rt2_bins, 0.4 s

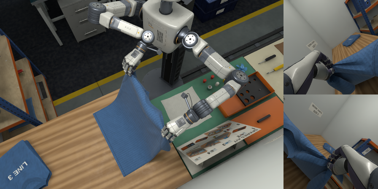R 451 93 1186, 40 1 -91, 91 4 41, 0, tips 17 44 122, 21 60 126, 4 59 125, -13 52 121, -28 54 109. L 577 469 1186, 39 -12 -91, -87 27 -41, 1, tips 16 -44 122, 20 -61 127, 4 -58 125, -12 -51 122, -28 -53 109. Base. Camera 820 589 2201, -28 -32 -91, -69 72 -4

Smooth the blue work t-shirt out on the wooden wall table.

0 117 124 172 129 123 142 255 128 128 128 128 128 128 128 128 128 128 128 128 128 128 128 117 124 172 126 123 120 255 128 128 128 128 128 128 128 128 128 128 128 128 128 128 128 128 128 128
